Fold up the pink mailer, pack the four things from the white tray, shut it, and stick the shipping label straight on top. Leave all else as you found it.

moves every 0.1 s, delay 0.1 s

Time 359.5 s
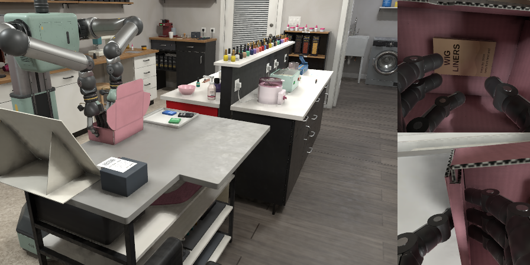C521 R388640596515599492545500589004t500487645i523509647m500508646r477509646e334536554 L403639626500600501543499590041t500530645i523472646m500471646r477496647e414534691

L499520500499501500500t500495500i500505500m500505500
L499509500t500495500i500504500m500505500
Lt500495500i500504500m500505500
Lt500495500i500504500m500505500
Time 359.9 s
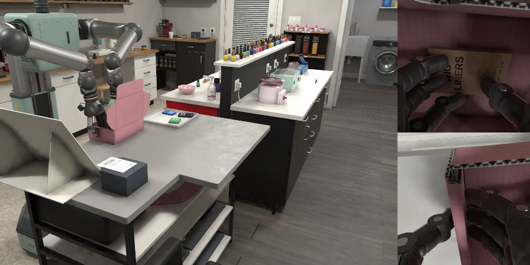C521 R388640596515599492545500589004t500487645i523509647m500508646r477509646e333536554 L403644626500600500543500590032t500525645i523477646m500476646r477496647e413538690

L500499502t500495500i500504500m500505500
Lt500495500i500504500m500505500
Lt500495500i500504500m500505500
L500499502t500495500i500504500m500505500
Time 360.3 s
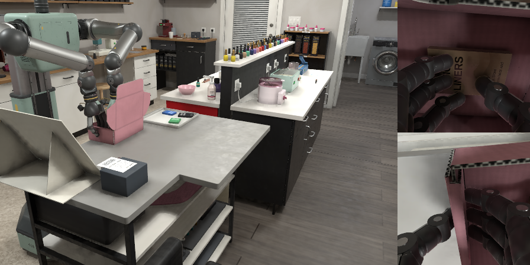C521 R388640596515599492545500589004t500487645i523509647m500508646r477509646e333536554 L403644626500600500543500590021t500520645i523481646m500482646r477496647e414538691

Lt500495500i500504500m500505500
L500499502t500495500i500504500m500505500
Ri500492497m500482489 Lt500495500i500504500m500505500
Lt500495500i500504500m500505500
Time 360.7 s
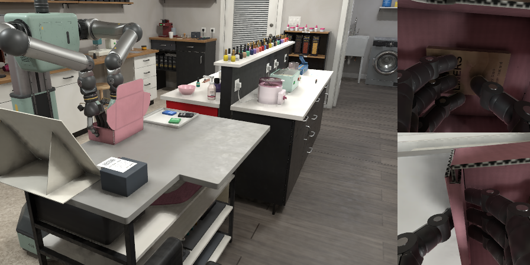C521 R388640596515599492545500589004t500487645i523509647m500508646r477509646e333536554 L403644626500600500543500590009t500514645i523486646m500488647r477496647e414538691

Lt500495500i500504500m500505500
Lt500495500i500504500m500505500
L499488502t500504500i500498500m500495500r500490500e501491501
L499468504t500509500i500493500m500491500r500487500e501478504
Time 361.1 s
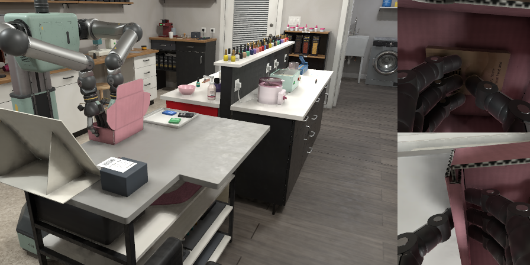C521 R388640596515599492545500589004t500487645i523509647m500508645r477509646e333536554 L403643626500600500544500590000t500510645i523490646m500492647r477495647e414536691

L498456511t500512500i500490500m500487500r500484500
L498458520t500513500i500488500m500487500r500486500
L501471532t500513500i500488500m500487500r500487500
L507485542t500513500i500488500m500487500r500488500
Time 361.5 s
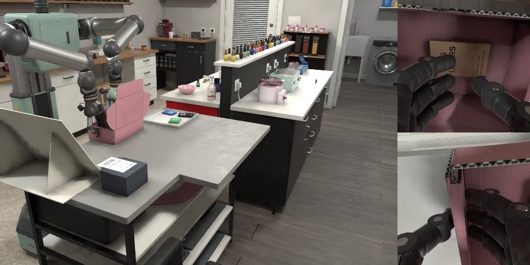C521 R388640596515599492545500589004t500487645i523509647m500508645r477509646e333536554 L403627632501600500544500590025t500522645i523479646m500479647r477479647e417525701

L511495547t500513500i500488500m500488500r500488500
L513498548t500513500i500488500m500488500r500488500e509495542
L516499548e507496544
L520499545e505499544
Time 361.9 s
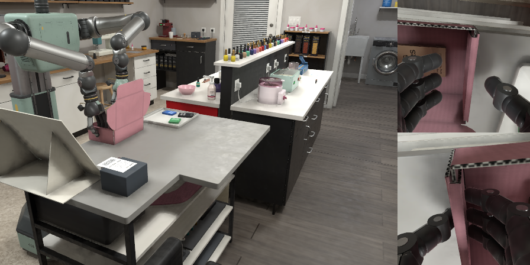C521 R388640596515599492545500589004t500487645i523509647m500508645r477509646e333536554 L409625652500600500544500590053t500535645i523466646m500465647r477466647e422523721

L525500542500501500500e502498542
L531500538
L534499536501502500500
L535498536501502500500
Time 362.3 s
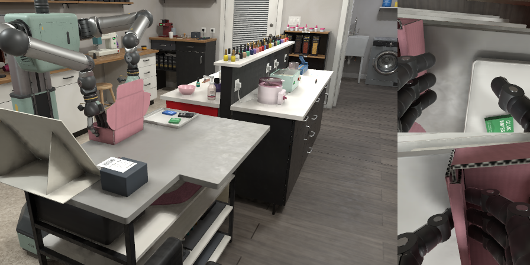C521 R388640596515599492545500589004t500487645i523509647m500508645r477509646e333537554 L421625669500600499545500589059t500539645i523462646m500462647r477463647e422523739

L535499537500502500500
L534499536500502500500e495498527
L535499536
L535499536500502499500
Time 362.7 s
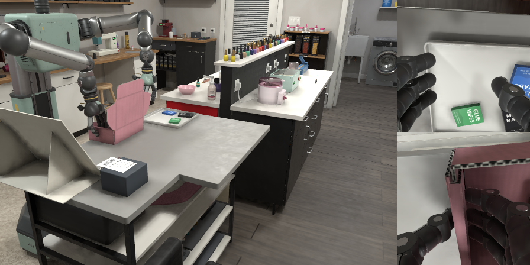C521 R388640597515599492545500589004t500487645i523509647m500508645r477509646e333536554 L436625685500600500548500588060t500539645i523462646m500462647r477462647e420522752

Rm500482491r500491496 L534499536500502499500
L535498536500502500500
L527499528
L511499512501501499500
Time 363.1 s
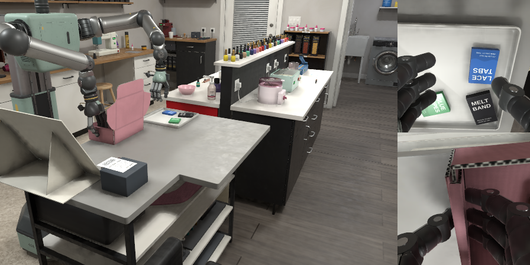C521 R388640597515599492545500589004t500487645i523509647m500508645r477509646e333536554 L451625701499600499550501587060t500539645i523462646m500462647r477462647e418524760

L501499502
hold
hold
hold
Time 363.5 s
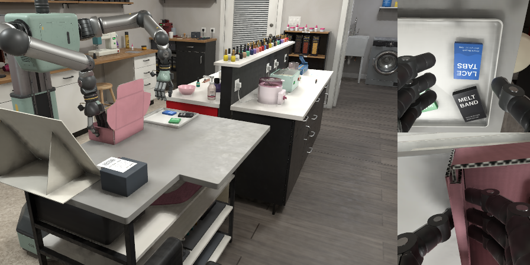C521 R388640597515599492545500589004t500487645i523509647m500508645r477509646e333536554 L453625702500600500551500586060t500539645i523462646m500462647r477462647e418523760

hold
L498499498
hold
hold
hold
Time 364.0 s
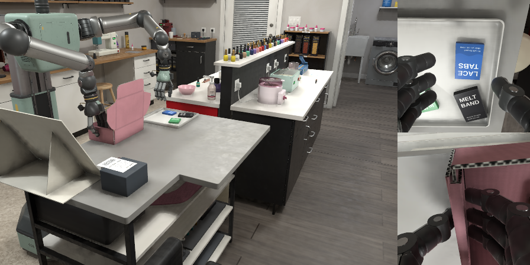C521 R388640597515599492545500589004t500487645i523509647m500508645r477509646e333536554 L453625702500600500551500586060t500539645i523462646m500462647r477462647e418523760

L504515500500499500500t500499500i500501500m500501500r500501500e504505491
L509531499e507513485
L511537499e508519482
L510533499e506518486
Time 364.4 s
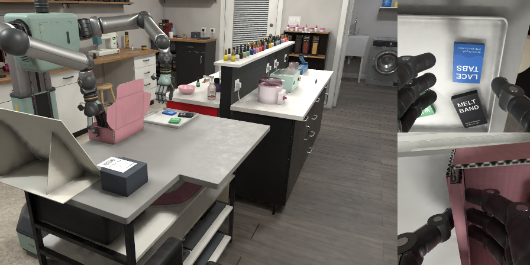C521 R388640597515599492545500589004t500487645i523509647m500508645r477509646e334536554 L456636701500600501550500587059t500539645i523463646m500463647r477463647e420528755

L505527500e504514490
L500519501
L499514500
L499513500
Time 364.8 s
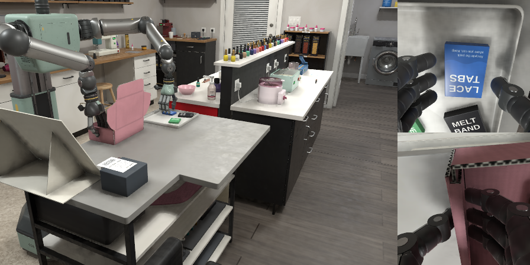C521 R388639597515599492545500589004t500487645i523509647m500508645r477509646e333537554 L458646701500600500550500587058t500539645i523463646m500463647r477463647e421533752

L499508500
hold
L499502501500499500500r500499500
Li500499501
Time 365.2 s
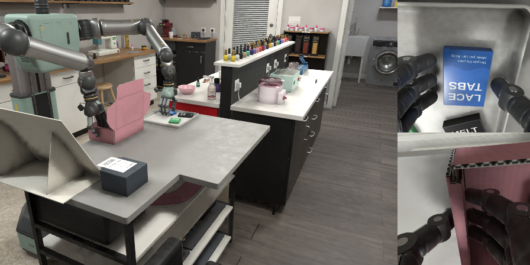C521 R388640597515599492545500589004t500487645i523509647m500508645r477509646e333537554 L458647701500600500550500587058t500539645i523463646m500463646r477464647e421534752

Lt500498500i500501500m500502500r500502500
Lt500495500i500505500m500505500r500505500
hold
Lm500505500r500505500
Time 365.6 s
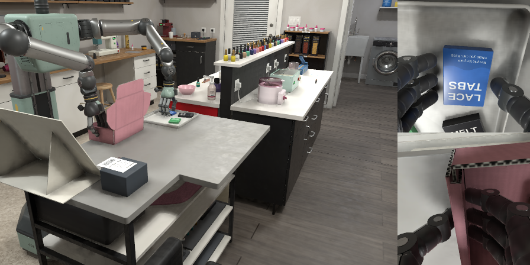C521 R388640597515599492545500589004t500487645i523509647m500508645r477509646e333537554 L458647701500600500549500587054t500537645i523466646m500466646r477466647e421534752

Lt500495500i500505500m500505500r500505500
Lt500495500m500505500r500505500
Lt500495500i500504500m500505500r500505500
Ri500491496m500483491 Lt500495500i500505500m500505500r500505500
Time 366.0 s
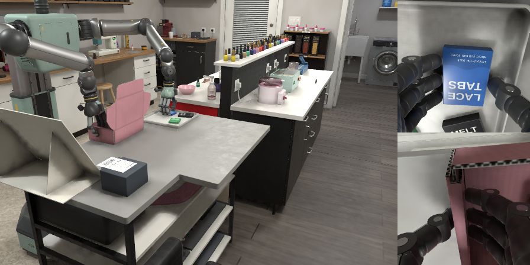C521 R388640597515599492545500589004t500487645i523509647m500508645r477509646e333537554 L458647701500600500549500587047t500535645i523469646m500470646r477471647e421534752

L498497500t500499500m500505500r500501500
L498491501i500504500m500499500
L499482500t500497499i500499500m500501500r500501500
L498477500t500493499i500501500m500502500r500503500
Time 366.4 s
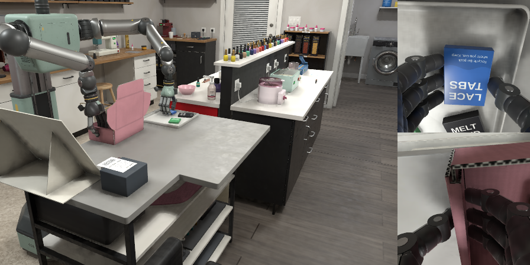C521 R388640597515599492545500589004t500487645i523509647m500508645r477509646e333537554 L458642701500600500549500587046t500534645i523471647m500471647r477471647e421532753

L498483500t500489498i500503499m500505499r500505499
hold
Li500505499m500505499r500506499
hold
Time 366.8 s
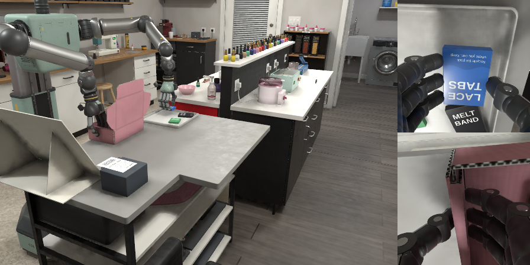C521 R388640597515599492545500589004t500487645i523509647m500508645r477509646e333537554 L458640701500600500549500587044t500533645i523471646m500471647r477472647e420530754

L497497499m500505499
L483487497
L468477495500499500500
L460473494500498500500e495486511
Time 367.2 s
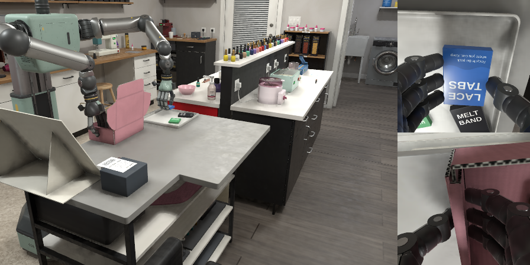C521 R388640597515599492545500589004t500487645i523509647m500508645r477509646e333537554 L449634700500600500548500588044t500533645i523471646m500472647r477472647e419528758

L460474491
L463481482500499500500
L466489473
L468494464500499501500
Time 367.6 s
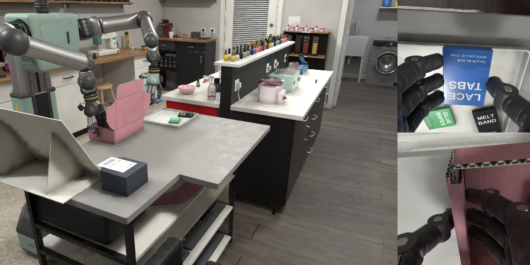C521 R388640597515599492545500589004t500487645i523509647m500508645r477509646e333536554 L436627693501600500547500588044t500533645i523471646m500472647r477472647e418524758

L469497460e509497463
L469497458500499500500e508495458
L469497458500499500500
L469497459
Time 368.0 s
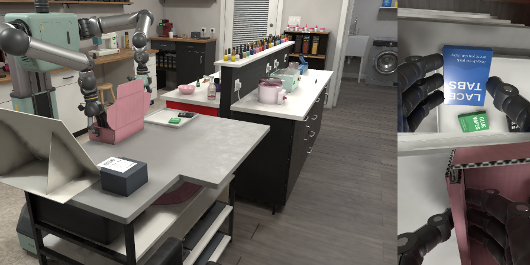C521 R388640596515599492545500589004t500487645i523509647m500508645r477509646e334536554 L423626675500600500546500589044t500533645i523471646m500472647r477472647e422523742

L470498460500499500500
L472498458
L476499456
Rm500484492 L481499454499499501500e494501451
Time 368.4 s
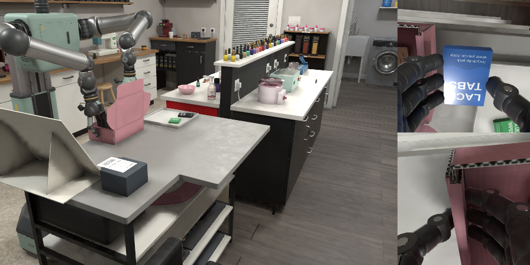C521 R388640596515599492545500589004t500487645i523509647m500508645r477509646e334536554 L411625656501600500545499589044t500533645i523471646m500472647r477472647e422524722

L484500452
L487501452
L487503454
L491511461500499499500
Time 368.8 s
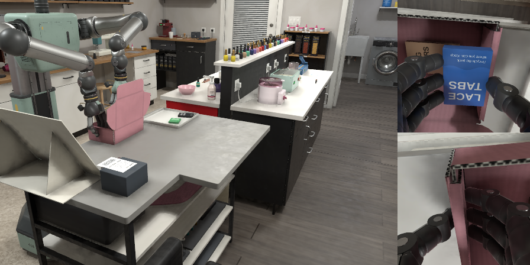C521 R388640596515599492545500589004t500487645i523509647m500508645r477509646e334536554 L405627633500600500544500590044t500533645i523471646m500472647r477472647e418525702

L495522470
L497532483
L499536494
L499529500e498518494
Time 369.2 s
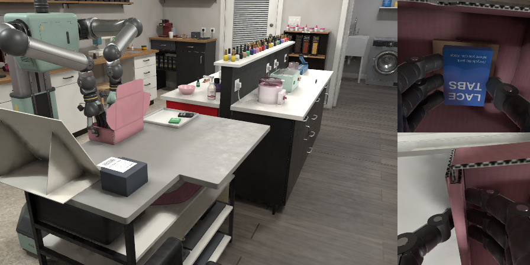C521 R388640596515599492545500589004t500487645i523509647m500508645r477509646e334536554 L404639626500600501543499590044t500533645i523471646m500472647r477472647e414534691

L499519500e499510494
L499508500
L499502501499500500500
hold
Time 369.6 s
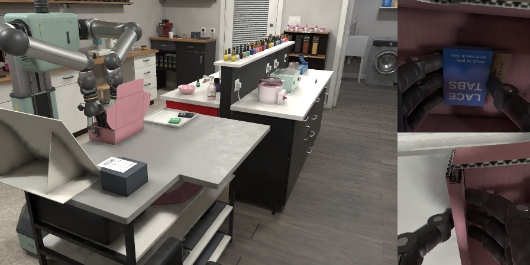C521 R388640596515599492545500589004t500487645i523509647m500508645r477509646e333536554 L403644626500600500543500590044t500533645i523471646m500472647r477472647e413537690

hold
hold
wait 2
L500498502
hold
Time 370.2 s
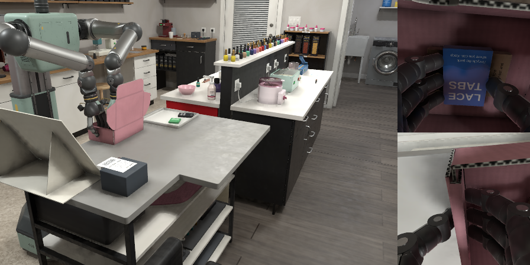C521 R388640596515599492545500589004t500487645i523509647m500508645r477509646e333536554 L403644626500600500543500590044t500533645i523471646m500472647r477472647e414537691

L500499502
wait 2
Lt500495499i500502499m500503499r500503499
Lt500499500i500501500m500501500r500501500
Lt500501500i500499500m500499500r500499500
Lt500501500i500499500m500499500r500499500
Lt500501500i500498500m500498500r500499500
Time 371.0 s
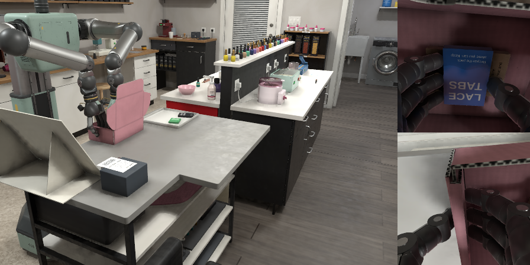C521 R388640596515599492545500589004t500487645i523509647m500508645r477509646e333536554 L403644626500600500543500590047t500535645i523470646m500471647r477471647e414537691

Lt500501500r500498500
Lt500505500i500495500m500495500r500495500
Lt500508500i500492500m500491500r500490500
Lt500506500m500492500r500492500
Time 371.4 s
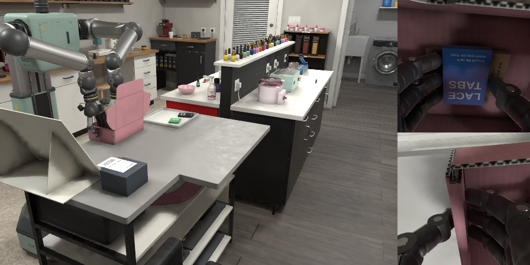C521 R388640596515599492545500589004t500487645i523509647m500508645r477509646e333536554 L403644626500600500543500590054t500538645i523466646m500466647r477467647e414537691

Lt500503500
hold
hold
L500491502
L500477504
